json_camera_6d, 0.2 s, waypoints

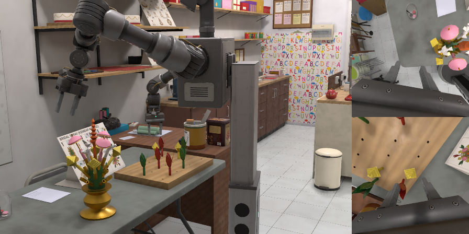R -125 97 2502, 2 98 19, -97 6 -22, 58. L -424 -24 1592, -31 95 10, 77 18 62, 51. Base. Camera 769, -2 -98 -19
{"right": {"position": [-0.125, 0.097, 2.502], "rotation": [0.226, 0.180, -0.957, -0.974, 0.062, -0.219], "gripper": 0.058}, "left": {"position": [-0.424, -0.024, 1.592], "rotation": [-0.565, -0.267, 0.781, 0.766, 0.183, 0.617], "gripper": 0.051}, "base": [0.000, 0.000, 0.000]}

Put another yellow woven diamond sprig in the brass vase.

{"right": {"position": [-0.125, 0.121, 2.506], "rotation": [0.226, 0.181, -0.957, -0.974, 0.062, -0.219], "gripper": 0.058}, "left": {"position": [-0.424, -0.024, 1.592], "rotation": [-0.565, -0.267, 0.780, 0.766, 0.183, 0.617], "gripper": 0.051}, "base": [0.000, 0.000, 0.000]}
